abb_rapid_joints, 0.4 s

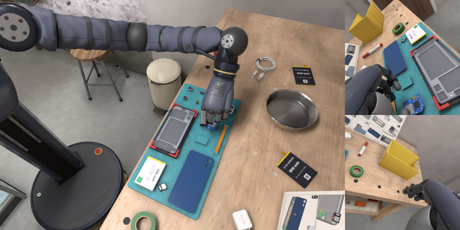R joints 124 17 -84 123 90 -96 105, 373 13 280, 0 0 -100, 100 0 0, 96, tips 15 -12 123, 21 106 124, 4 106 125, -13 107 122, -28 104 102. L joints 27 61 0 72 91 -97 -72, 478 514 58, 0 0 -100, -45 89 -1, 21, tips 17 -22 107, 17 -72 107, 6 -44 75, -10 -40 66, -21 -39 60. Torso joints 688. Base. Camera 700 217 616, -45 33 -83, 66 75 -6
T_ROB_R: MoveAbsJ [123.7,17.5,-84.4,122.8,89.9,-95.5,105.2], vmax, fine, tool0;
T_ROB_R: g_MoveTo 96.0;
T_ROB_R: Set_thumb [14.9,-12.0,123.1];
T_ROB_R: Set_index [21.1,105.6,124.2];
T_ROB_R: Set_middle [3.9,106.3,125.3];
T_ROB_R: Set_ring [-12.6,106.7,121.6];
T_ROB_R: Set_little [-28.2,104.4,102.2];
T_ROB_L: MoveAbsJ [26.7,60.7,0.2,71.7,91.4,-97.4,-71.9], vmax, fine, tool0;
T_ROB_L: g_MoveTo 20.5;
T_ROB_L: Set_thumb [16.9,-22.2,106.7];
T_ROB_L: Set_index [16.9,-71.8,107.2];
T_ROB_L: Set_middle [6.2,-43.7,74.7];
T_ROB_L: Set_ring [-9.5,-39.9,66.1];
T_ROB_L: Set_little [-21.4,-38.9,60.1];
Set_torso [688.2];
Set_base [0.0,0.0,0.0];

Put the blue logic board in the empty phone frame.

T_ROB_L: MoveAbsJ [27.6,59.4,-1.8,69.0,90.4,-97.8,-76.6], vmax, fine, tool0;
T_ROB_L: g_MoveTo 20.6;
T_ROB_L: Set_thumb [16.9,-22.0,106.8];
T_ROB_L: Set_index [16.8,-72.5,107.4];
T_ROB_L: Set_middle [6.2,-43.7,75.0];
T_ROB_L: Set_little [-21.3,-38.7,59.9];
Set_base [0.2,0.0,0.0];
